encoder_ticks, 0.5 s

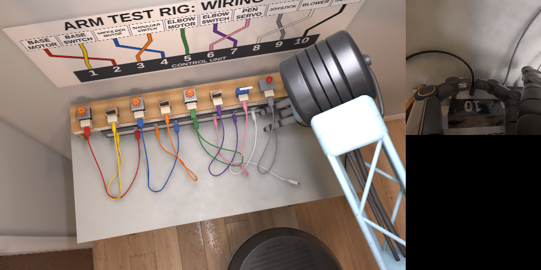R joints -14 69 -31 106 -87 -34 4, 684 -96 30, 14 10 -99, 1 99 10, 4, tips 0 -16 157, 30 109 169, 0 12 160, -30 108 169. Torso joints 765. Base. Camera 362 338 1157, 28 -8 -96, -27 -96 0
1892,2837,1691,3252,1056,1657,2095,4,0,-16,157,30,109,169,0,12,160,-30,108,169,765,0,0,2048

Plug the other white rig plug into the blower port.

1906,2804,1676,3305,1062,1651,2046,26,0,-27,158,30,124,157,0,24,160,-30,124,157,765,0,0,2048
